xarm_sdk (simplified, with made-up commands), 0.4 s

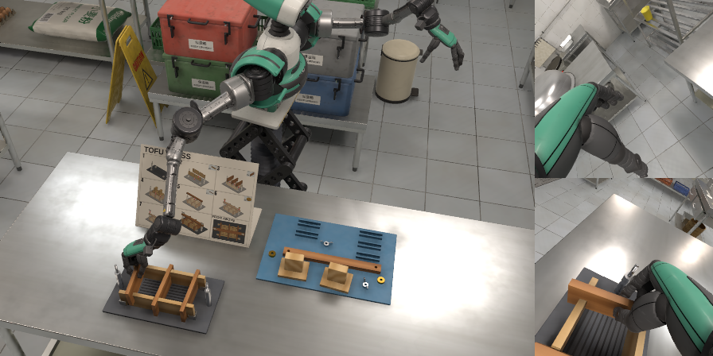R -145 -842 894, 4 -25 -97, -99 -13 -1, 0, tips 15 35 124, 17 58 126, 7 44 66, -10 41 58, -21 40 53. L 573 90 1275, 0 0 -100, -100 0 0, 96, tips 15 12 123, 21 -106 124, 4 -106 125, -13 -107 122, -28 -104 102. Base. Camera 612 -1699 2330, -25 68 -69, 93 36 1
right.set_servo_cartesian([-144.9, -841.6, 893.9, -179.7, -14.6, -82.9])
right.set_gripper_position(3)
right.move_thumb(14.8, 35.4, 124.1)
right.move_index(16.6, 57.6, 125.6)
right.move_middle(6.7, 44.0, 65.9)
right.move_ring(-9.7, 40.7, 58.3)
right.move_little(-21.1, 39.7, 52.8)
left.set_servo_cartesian([573.4, 90.0, 1274.9, 179.8, 0.0, -90.0])
left.set_gripper_position(850)
left.move_thumb(15.1, 12.0, 123.1)
left.move_index(21.1, -105.7, 124.2)
left.move_middle(4.0, -106.2, 125.3)
left.move_ring(-12.5, -106.9, 121.6)
left.move_little(-28.1, -104.4, 102.2)
base.move(0.0, 0.0, 0.0)

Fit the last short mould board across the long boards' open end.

right.set_servo_cartesian([-148.1, -841.8, 894.1, -179.8, -14.6, -82.9])
right.set_gripper_position(0)
right.move_thumb(16.9, 45.5, 121.1)
right.move_index(17.9, 47.9, 122.4)
right.move_middle(6.7, 45.0, 62.2)
right.move_ring(-10.2, 41.7, 56.7)
right.move_little(-21.1, 40.5, 51.4)
left.set_servo_cartesian([573.5, 90.1, 1274.8, 179.8, -0.1, -90.0])
base.move(0.0, -0.1, 0.0)
